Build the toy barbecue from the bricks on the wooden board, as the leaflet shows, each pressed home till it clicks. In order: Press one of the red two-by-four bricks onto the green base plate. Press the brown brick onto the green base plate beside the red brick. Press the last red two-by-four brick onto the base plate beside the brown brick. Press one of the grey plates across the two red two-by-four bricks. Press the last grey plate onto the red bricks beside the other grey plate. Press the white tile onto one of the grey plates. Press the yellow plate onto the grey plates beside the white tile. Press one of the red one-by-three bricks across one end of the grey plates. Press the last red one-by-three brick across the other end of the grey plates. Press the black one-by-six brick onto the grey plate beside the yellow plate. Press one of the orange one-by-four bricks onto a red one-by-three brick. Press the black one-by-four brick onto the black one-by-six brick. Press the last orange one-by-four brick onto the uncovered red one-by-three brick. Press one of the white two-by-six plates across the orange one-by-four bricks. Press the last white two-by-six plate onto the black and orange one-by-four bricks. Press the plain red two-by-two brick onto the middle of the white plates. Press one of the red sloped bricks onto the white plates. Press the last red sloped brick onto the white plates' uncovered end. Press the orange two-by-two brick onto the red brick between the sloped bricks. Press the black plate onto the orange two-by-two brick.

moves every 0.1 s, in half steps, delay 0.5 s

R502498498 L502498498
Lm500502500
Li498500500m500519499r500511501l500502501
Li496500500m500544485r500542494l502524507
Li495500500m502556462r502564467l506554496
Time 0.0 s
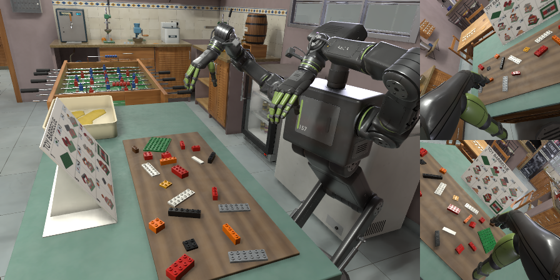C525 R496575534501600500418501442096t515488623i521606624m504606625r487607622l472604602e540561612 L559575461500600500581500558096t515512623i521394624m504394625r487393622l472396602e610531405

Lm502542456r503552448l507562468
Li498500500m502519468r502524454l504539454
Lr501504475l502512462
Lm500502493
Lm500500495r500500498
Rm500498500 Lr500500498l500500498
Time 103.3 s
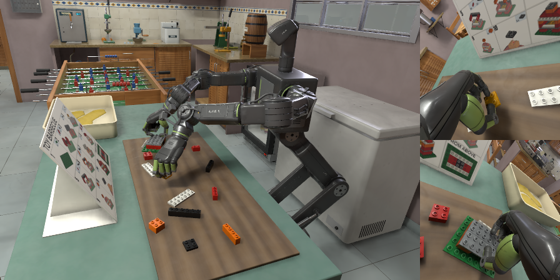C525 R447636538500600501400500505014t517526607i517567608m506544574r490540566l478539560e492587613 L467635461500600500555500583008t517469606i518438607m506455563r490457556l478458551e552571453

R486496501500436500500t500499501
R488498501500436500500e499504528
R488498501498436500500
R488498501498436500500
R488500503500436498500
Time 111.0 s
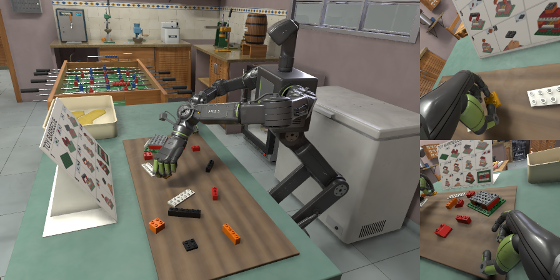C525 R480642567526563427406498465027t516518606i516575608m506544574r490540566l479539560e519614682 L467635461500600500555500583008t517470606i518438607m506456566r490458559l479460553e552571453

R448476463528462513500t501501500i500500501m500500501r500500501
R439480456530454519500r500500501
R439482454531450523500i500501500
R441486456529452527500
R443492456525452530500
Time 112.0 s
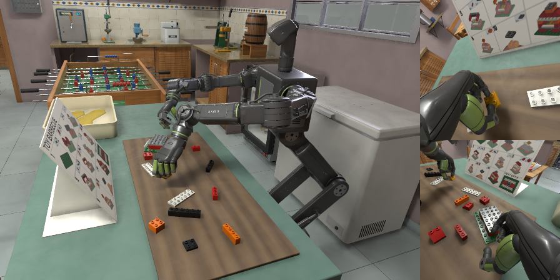C525 R462631555536587465433498426019t517523606i517571608m506544575r490540566l478539559e497602656 L467635461500600500555500583008t517470606i518438607m506456566r490458559l479460553e552571453

R461512476505468528500
R472518483504476522500
R485516491501486514500
R494514499
R500510502500498502500
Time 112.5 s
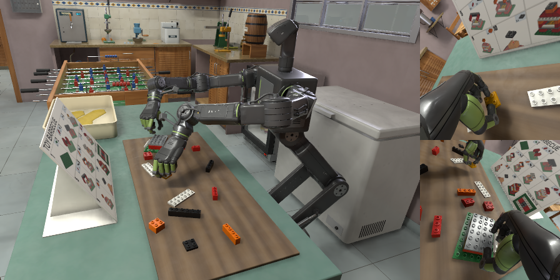C525 R445633544516599494473498404019t517523606i517571608m506544575r490540566l478539559e491595627 L467635461500600500555500583008t517470606i518438607m506456566r490458559l479460553e552571453

R502502504
hold
hold
R502498502
hold
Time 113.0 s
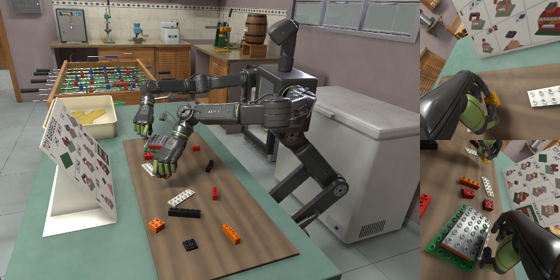C525 R438638539500600498492498400019t517523606i517571608m506544575r490540566l478539559e492594615 L467635461500600500555500583008t517470606i518438607m506456566r490458559l479460553e552571453

R504504502
R504514504498502500500
R504520504
R502518504
R502512502
R502508502
R500506504500500502500
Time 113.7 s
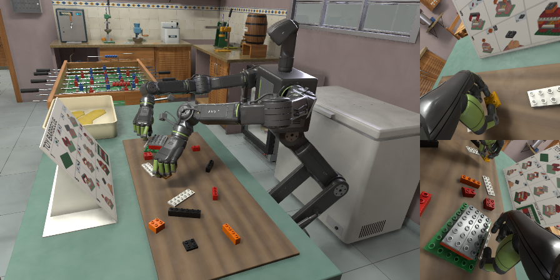C525 R438639539500600498493498400019t517523606i517571608m506544575r490540566l478539559e492594614 L467635461500600500555500583008t517470606i518438607m506456566r490458559l479460553e552571453

R496504504501500506500
R494504505501500510500
R492504503499500512500t499499500e499498510
R490506503501500514500
R490504503501500514500
